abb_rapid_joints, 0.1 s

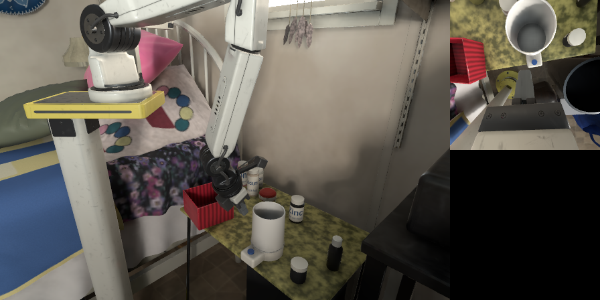R joints 21 71 126 -45 -38 -22, 389 -21 733, 32 33 -89, 67 -75 -4, 0. Camera 392 -609 1138, -7 92 -38, 100 7 -2
MoveAbsJ [21.2,70.8,126.5,-44.6,-37.6,-21.8], vmax, fine, tool0;
g_MoveTo 0.0;

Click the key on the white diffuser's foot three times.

MoveAbsJ [24.4,79.3,117.5,-47.1,-38.5,-25.7], vmax, fine, tool0;
g_MoveTo 0.2;
